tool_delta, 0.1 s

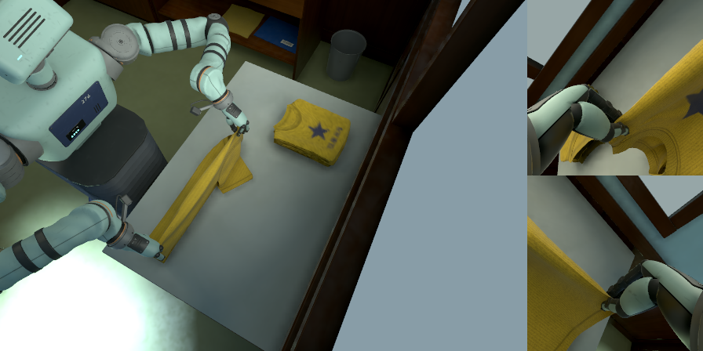R -275 795 148, 0 100 0, 88 0 -47, 0, tips 13 28 105, 18 40 105, 4 41 106. L -74 795 523, -1 100 0, -88 -1 47, 0, tips 13 -28 105, 18 -40 105, 3 -39 106. Base. Camera 912, 1 91 42, 100 -1 0

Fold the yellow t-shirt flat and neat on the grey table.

R500501504500500500499t507545471i496471481m501484490 L500499503t507455471i495527481m502515490 B500500500
